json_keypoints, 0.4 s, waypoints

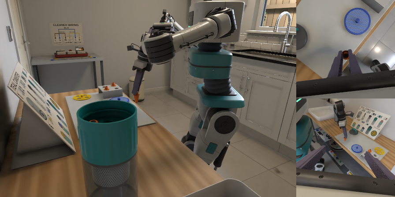R 314 -262 336, 19 85 -48, 97 -24 -4, 128. L 404 125 109, 25 -6 -97, -23 -97 0, 18. Camera 261 1101 429, 8 -94 -34, -100 -9 1
{"right": {"points": [291.2, -364.3, 393.5, 242.5, -243.9, 338.8, 385.9, -279.7, 332.3]}, "left": {"points": [373.2, 131.7, 225.0, 399.5, 106.3, 109.1, 408.1, 143.3, 109.2]}}

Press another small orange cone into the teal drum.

{"right": {"points": [290.8, -364.0, 393.7, 242.3, -243.5, 338.9, 385.7, -279.6, 332.4]}, "left": {"points": [362.5, 245.3, 335.3, 392.8, 232.5, 219.4, 395.0, 252.8, 219.5]}}
